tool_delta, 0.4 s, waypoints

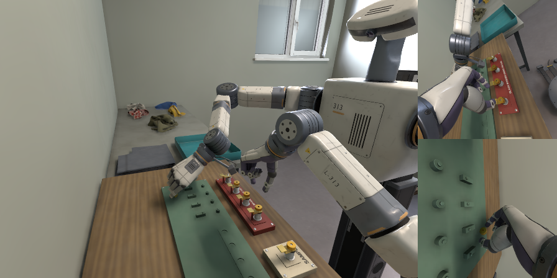R -110 427 629, -51 82 27, -48 -1 -88, 18, tips 15 24 124, 15 70 126, 6 44 74, -10 40 66, -21 39 59. L 142 325 520, 0 100 0, 54 0 -84, 18, tips 15 -23 124, 16 -70 126, 6 -43 74, -10 -40 66, -22 -39 60. Base. Camera 457, 0 35 94, 100 0 0

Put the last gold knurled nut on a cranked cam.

R503500505500500500501t500500500i500500500m500500500l500500500 L500500500500500500501t501500500i500500500m500500499r500500500l500500500
